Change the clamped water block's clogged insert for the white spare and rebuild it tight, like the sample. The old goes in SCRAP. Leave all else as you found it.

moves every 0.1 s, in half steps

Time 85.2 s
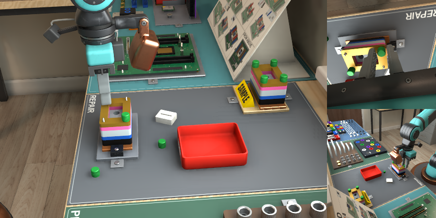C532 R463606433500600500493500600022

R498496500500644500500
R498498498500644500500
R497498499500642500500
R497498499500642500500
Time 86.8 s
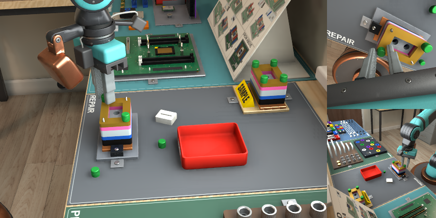C532 R463605433500600500566500425022

R497498500500454500478
R497498500500408500500
R499498499500372500500
R499498498500362500500
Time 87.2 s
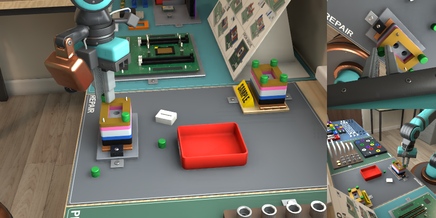C532 R463605433500600500590500456014

R497498499500358500500
R498498499500358500500
R498498498500358500500
R498498500500358500500
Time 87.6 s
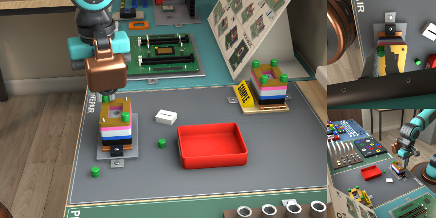C532 R463605433500600500594500535014

R498498499500356500500
R498498499501356498500
R499498499501358499500
R499498498502358499500
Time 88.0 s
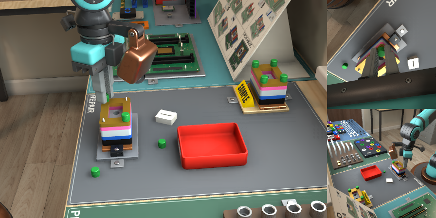C532 R463605433500600500538500593014

R499498498500358500500
R500498500500358500500
R500498500500358500500
R498498500500356500500
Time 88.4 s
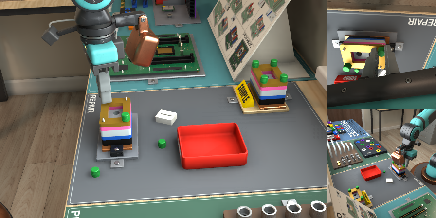C532 R463605433500600500458500591014

R498498499503356499500
R498498499503356500500
R499500498500358500500
R498500501500358500500
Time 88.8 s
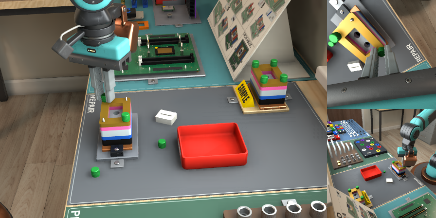C532 R463605433500600500405500531014

R498500501500358500500
R498500500500358500500
R498500500500358500500
R498500499500358500500
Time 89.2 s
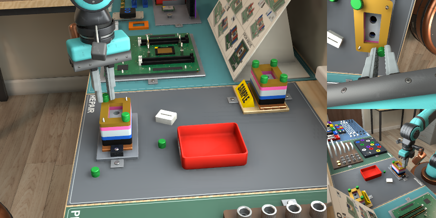C532 R463605433500600500413500451014

R498500499500358500500
R498500499500364500500
R497500500500402500500
hold
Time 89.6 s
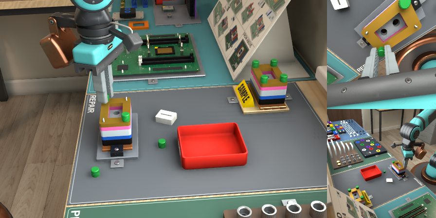C532 R463605433500600500470500405014

hold
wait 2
R498500498500500500500
hold
hold
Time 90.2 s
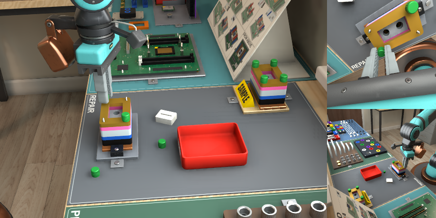C532 R463605433500600500478500402014

hold
R498500500500546500510
R498500500500592500508
R498498501500628500500
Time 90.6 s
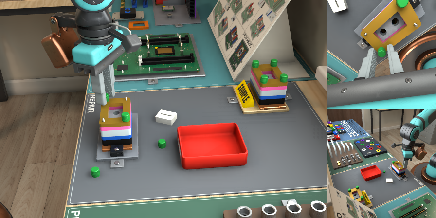C532 R463606433500600500451500413022

R497496499500640500500
R497496500500642500500
R499498499500642500500
R498498499500642500500
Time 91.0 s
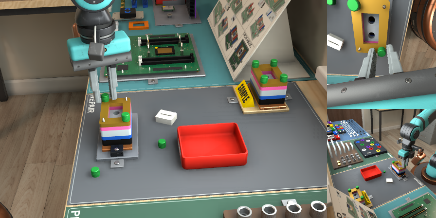C532 R463606433500600500403500476022

R498498499500642500500
R498498500500642500500
R498498498500642500500
R498498499499644498500
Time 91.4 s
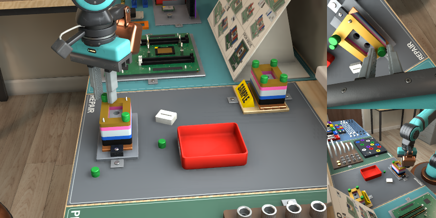C532 R463606433499600500416499555022

R497496499499644498500
R497496500499642498500
R497496500500642500500
R498498499501642498500
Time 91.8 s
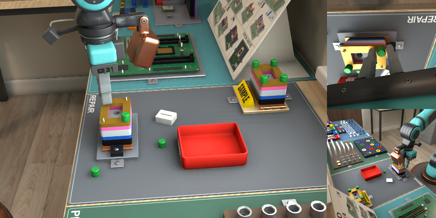C532 R463606433500600500483500599022

R498498499501642498500
R498498500500642500500
R498498498500642500500
R497498499500644500500
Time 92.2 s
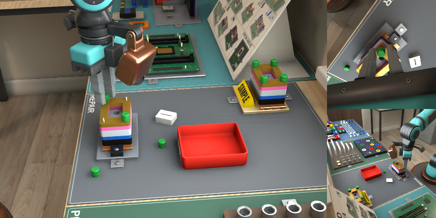C532 R463606433500600500561500579022

R497498499500644500500
R497496500500642500500
R498498499500642500500
R498498499500642500500
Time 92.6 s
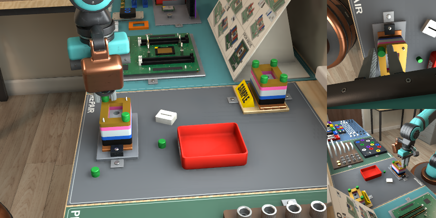C532 R463606433500600500600500509022

R498498500500642500500
R498498500500642500500
R498496500500636500500
R499498498500598500500
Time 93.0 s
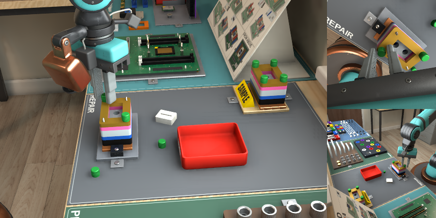C532 R463606433501600500576499435022

hold
R499498499
hold
hold
hold
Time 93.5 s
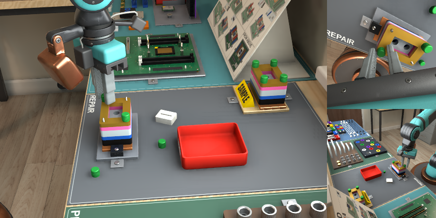C532 R463606433500600500566500425022

R497498500500456500478
R497498500500410500500
R499496499500374500500
R499496498500362500500
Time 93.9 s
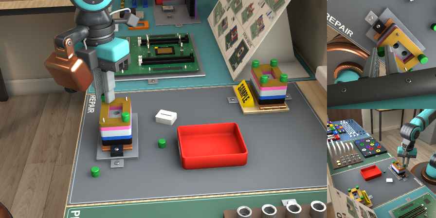C532 R463606433500600500585500447014

R497496499500358500500
R498496499500356500500
R498496500500356500500
R498496500500358500500
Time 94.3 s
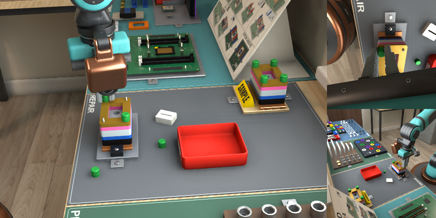C532 R463606433500600500593500536013

R498496499500358500500
R498496499500358500500
R499496499501358499500
R499496498502358499500
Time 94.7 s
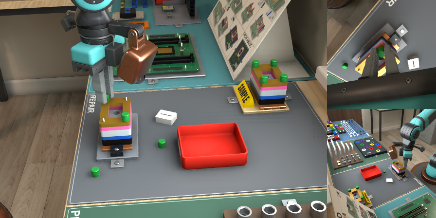C532 R463606433500600500538500593013

R499496498502358499500
R498496500500358500500
R498496500500358500500
R498496500500356500500
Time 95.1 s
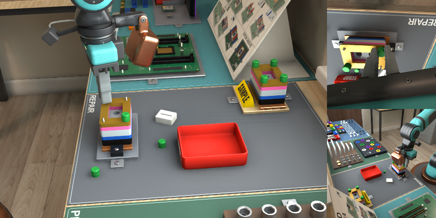C532 R463606433500600500458500591013

R498496499500356500500
R498496499500356500500
R499496499501358501500
R497496499501358502500
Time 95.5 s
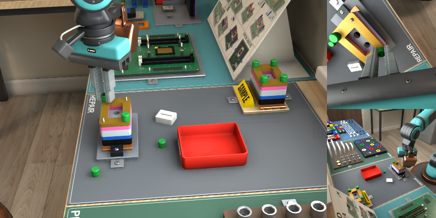C532 R463606433500600500405500531013

R498496501500358500500
R498496500500358500500
R498496500500358500500
R498496499500358500500
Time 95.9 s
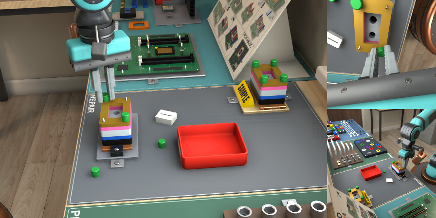C532 R463605433500600500412500452013

R498496499500358500500
R498496499500364500500
R497496500500402500500
hold
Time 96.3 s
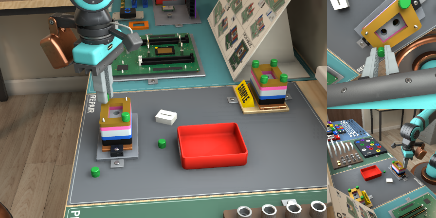C532 R463605433500600500470500405013

hold
hold
R498496499500498500500
hold
hold
